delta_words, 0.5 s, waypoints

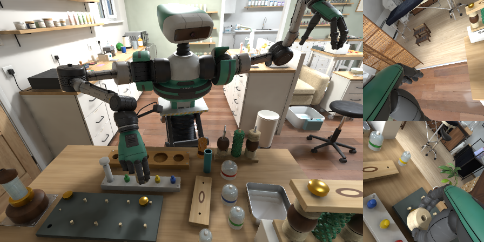R -132 420 394, -1 100 -1, 35 -1 -94, 36, tips 15 22 124, 24 72 126, 6 73 125, -10 40 58, -21 40 53. L 496 99 699, 0 100 0, -45 0 89, 96, tips 15 12 123, 21 -106 124, 4 -106 125, -13 -107 122, -28 -104 102. Base. Camera 530, -1 51 86, 100 2 0

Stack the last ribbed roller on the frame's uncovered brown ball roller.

R right 95 up 37 away 76 cw 5 close 14t502526493i498486497m500487496r499502498l500500500 L right 0 tipaway 0 B500500500
